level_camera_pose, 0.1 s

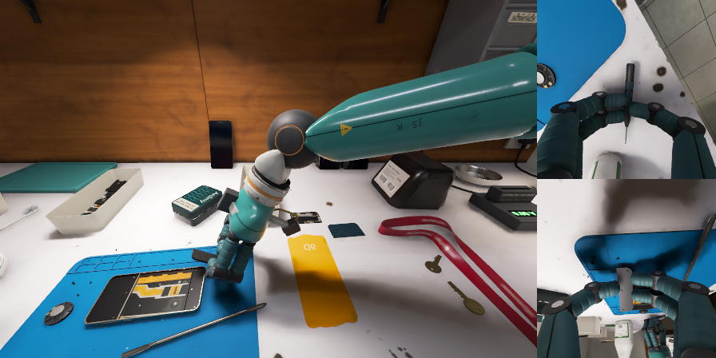R -83 278 225, -50 86 -8, 13 -1 -99, 12, tips 0 -16 130, 12 13 131, -12 13 131. L -376 291 95, 1 100 2, -64 2 -77, 2, tips 0 12 130, 12 -8 131, -12 -8 131. Base. Head -1 29. Camera 1047, 0 48 88, 100 0 0
R479569306450586492513499401012t500500500i500500500m500500500 L406573274501600502436502423002t500500500i500500500m500500500 B500500500 E500500

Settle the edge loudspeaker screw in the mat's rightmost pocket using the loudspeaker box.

R480570306450586493513499401000t500504499i500498499m500497498 L406573274501600502436502423000t500496497i500505497m500505497 E500499
